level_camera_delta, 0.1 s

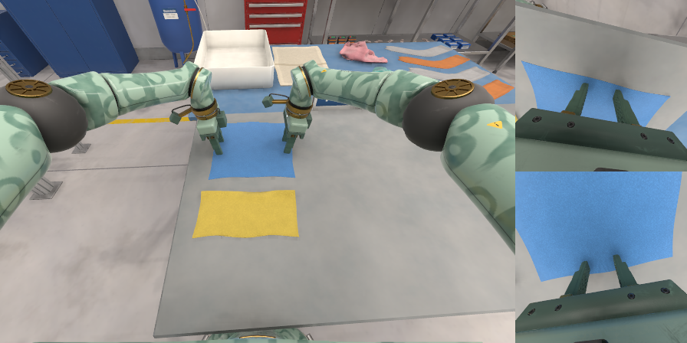R 93 454 474, -12 99 0, -2 0 100, 44. L -122 454 469, 13 99 1, -3 0 100, 46. Base. Head 0 52. Camera 468, 0 78 62, 100 0 0

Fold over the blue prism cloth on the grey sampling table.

R500504500500500500496 L501504500500500500494 B500500500
